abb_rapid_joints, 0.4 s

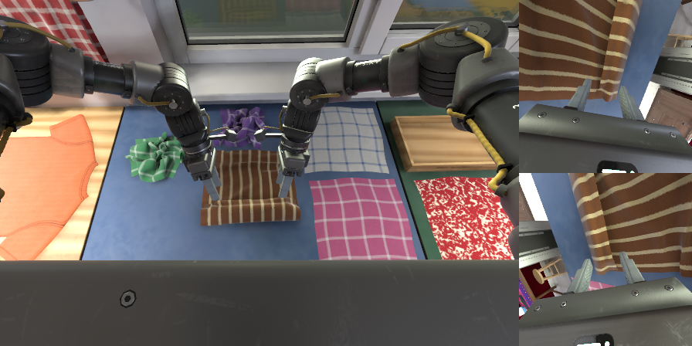R joints 81 10 -115 85 -60 23 75, 408 -61 846, -47 18 -87, 88 5 -47, 50. L joints 83 20 -118 93 -54 21 79, 401 117 847, -45 -23 -86, -88 -5 47, 50. Torso joints 798. Base. Head 0 62. Camera 115 0 1475, 47 0 -88, 0 -100 0
T_ROB_R: MoveAbsJ [81.0,10.3,-114.5,84.8,-60.1,23.1,75.2], vmax, fine, tool0;
T_ROB_R: g_MoveTo 50.0;
T_ROB_L: MoveAbsJ [82.9,20.0,-118.3,93.5,-54.0,21.3,79.5], vmax, fine, tool0;
T_ROB_L: g_MoveTo 50.0;
Set_torso [798.1];
Set_base [0.0,0.0,0.0];
Set_head [-0.1,61.9];

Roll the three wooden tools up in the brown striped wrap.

T_ROB_R: MoveAbsJ [80.8,10.9,-113.9,87.6,-59.4,20.0,76.9], vmax, fine, tool0;
T_ROB_R: g_MoveTo 53.1;
T_ROB_L: MoveAbsJ [83.6,19.9,-119.1,96.3,-52.6,18.2,81.8], vmax, fine, tool0;
T_ROB_L: g_MoveTo 53.0;
Set_head [-0.2,62.0];
